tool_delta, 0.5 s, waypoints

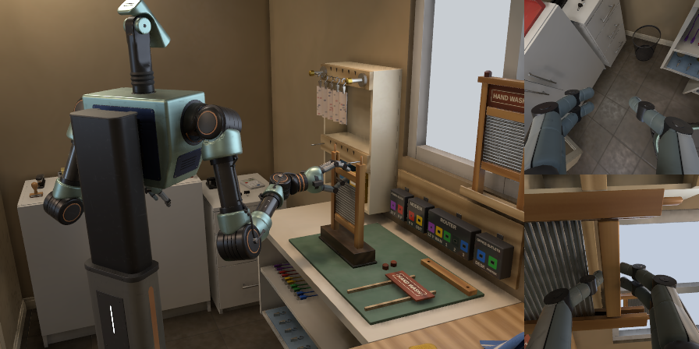R 258 512 1604, 94 -4 34, -4 -100 -1, 18, tips 0 -18 145, 12 17 146, -12 17 146. L -425 691 1906, 18 79 59, 71 31 -63, 49, tips 0 33 145, 12 -33 146, -12 -33 146. Base. Camera 803, -1 30 95, 100 3 0

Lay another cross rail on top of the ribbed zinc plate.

R500501500500500500505t500497500i500503500m500503500 L500500500t500500500i500500500m500500500 B500500500
